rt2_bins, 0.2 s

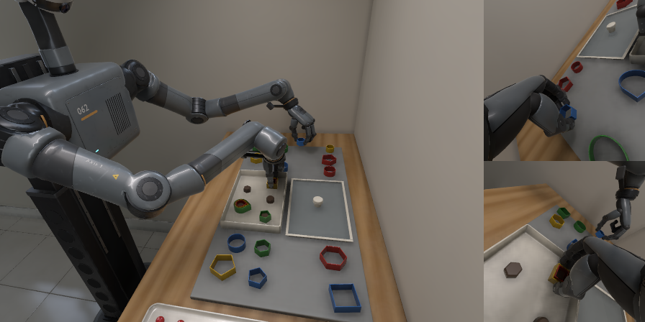R 552 176 45, 0 -1 -100, -1 100 -1, 41, tips 16 17 124, 26 75 125, 6 74 124, -13 42 57. L 642 415 77, 0 1 -100, -90 43 0, 26, tips 17 -24 123, 25 -66 125, 6 -65 125, -13 -41 59. Base. Camera 671 -593 606, -23 82 -53, 97 22 -9

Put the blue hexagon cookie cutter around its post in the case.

0 128 125 144 128 128 126 129 128 128 128 128 128 128 128 129 128 128 128 130 112 101 129 128 128 114 226 128 128 128 128 128 128 128 128 128 128 127 127 128 128 128
